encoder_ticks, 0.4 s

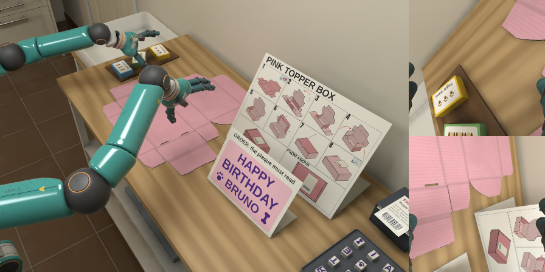R joints 111 59 -59 70 82 -65 39, 753 -173 186, 60 29 -75, 80 -11 59, 126, tips 0 -75 146, 12 74 147, -12 74 147. L joints 98 46 -48 54 45 -52 74, 853 239 105, 81 -1 -59, -45 -66 -61, 126, tips 0 75 145, 12 -74 147, -12 -74 147. Torso joints 389. Base. Camera 282 -934 912, 41 60 -69, 83 -56 0
3306,2715,1374,2848,2979,1306,2490,126,0,-75,146,12,74,147,-12,74,147,3161,2566,1507,2666,2565,1455,2885,126,0,75,145,12,-74,147,-12,-74,147,389,0,0,2048

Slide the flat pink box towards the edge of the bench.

3277,2627,1351,2667,2830,1444,2592,126,0,-75,146,12,74,147,-12,74,147,3145,2559,1509,2657,2561,1475,2883,126,0,75,145,12,-74,147,-12,-74,147,389,0,0,2048
